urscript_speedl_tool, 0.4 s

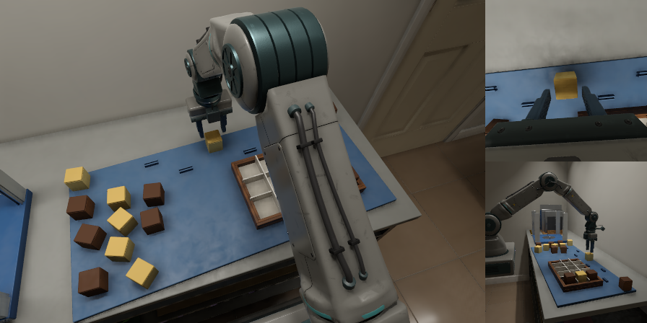R -80 609 534, 0 100 0, 94 0 34, 54. Base. Camera 696, 1 82 57, 100 -1 0

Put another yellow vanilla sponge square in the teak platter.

speedl(in_tool([0.000, -0.001, 0.045, 0.00, 0.00, 0.00]), a=5)
rq_move(136)
set_base([0.000, 0.000, 0.000])
